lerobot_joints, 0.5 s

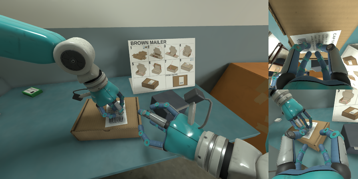R joints 49 39 -113 133 -42 -84 -107, 302 -80 916, 80 49 -36, -1 -58 -82, 50, tips 0 -32 123, 32 0 123, 0 32 123, -32 0 123. L joints 74 29 -93 97 76 -51 -57, 384 10 868, 0 -30 -95, 79 58 -19, 22, tips 0 19 125, 18 0 124, 0 -16 123, -15 0 123. Torso joints 530. Base. Head -10 38. Camera 161 -15 1136, 77 -14 -62, -17 -98 0
{"right_j1.pos": 49.1, "right_j2.pos": 39.1, "right_j3.pos": -113.4, "right_j4.pos": 132.8, "right_j5.pos": -42.1, "right_j6.pos": -83.6, "right_j7.pos": -107.4, "right_grip.pos": 40, "right_thumb_x.pos": 0.0, "right_thumb_y.pos": -31.9, "right_thumb_z.pos": 123.4, "right_index_x.pos": 31.7, "right_index_y.pos": 0.0, "right_index_z.pos": 123.5, "right_middle_x.pos": 0.0, "right_middle_y.pos": 31.9, "right_middle_z.pos": 122.9, "right_ring_x.pos": -31.6, "right_ring_y.pos": 0.0, "right_ring_z.pos": 123.1, "left_j1.pos": 73.7, "left_j2.pos": 28.7, "left_j3.pos": -93.1, "left_j4.pos": 96.8, "left_j5.pos": 75.8, "left_j6.pos": -51.3, "left_j7.pos": -56.8, "left_grip.pos": 17, "left_thumb_x.pos": 0.0, "left_thumb_y.pos": 19.5, "left_thumb_z.pos": 124.5, "left_index_x.pos": 18.3, "left_index_y.pos": 0.0, "left_index_z.pos": 124.3, "left_middle_x.pos": 0.0, "left_middle_y.pos": -15.7, "left_middle_z.pos": 123.2, "left_ring_x.pos": -15.0, "left_ring_y.pos": 0.0, "left_ring_z.pos": 123.0, "t1.pos": 529.8, "forward.pos": 0.0, "left.pos": 0.0, "turn_left.pos": 0.0, "pan.pos": -10.0, "tilt.pos": 38.1}

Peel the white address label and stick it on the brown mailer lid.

{"right_j1.pos": 51.9, "right_j2.pos": 49.3, "right_j3.pos": -117.6, "right_j4.pos": 136.1, "right_j5.pos": -46.5, "right_j6.pos": -78.6, "right_j7.pos": -102.2, "right_grip.pos": 40, "right_thumb_x.pos": 0.0, "right_thumb_y.pos": -32.2, "right_thumb_z.pos": 123.3, "right_index_x.pos": 31.9, "right_index_y.pos": 0.0, "right_index_z.pos": 123.4, "right_middle_x.pos": 0.0, "right_middle_y.pos": 32.1, "right_middle_z.pos": 122.8, "right_ring_x.pos": -32.1, "right_ring_y.pos": 0.0, "right_ring_z.pos": 123.0, "left_j1.pos": 73.8, "left_j2.pos": 29.0, "left_j3.pos": -93.0, "left_j4.pos": 97.6, "left_j5.pos": 75.8, "left_j6.pos": -51.6, "left_j7.pos": -56.4, "left_grip.pos": 14, "left_thumb_x.pos": 0.0, "left_thumb_y.pos": 14.5, "left_thumb_z.pos": 122.5, "left_index_x.pos": 15.1, "left_index_y.pos": 0.0, "left_index_z.pos": 123.1, "left_middle_x.pos": 0.0, "left_middle_y.pos": -15.3, "left_middle_z.pos": 123.4, "left_ring_x.pos": -15.4, "left_ring_y.pos": 0.0, "left_ring_z.pos": 123.1, "t1.pos": 529.0, "forward.pos": 0.0, "left.pos": 0.0, "turn_left.pos": 0.0, "pan.pos": -10.0, "tilt.pos": 38.1}
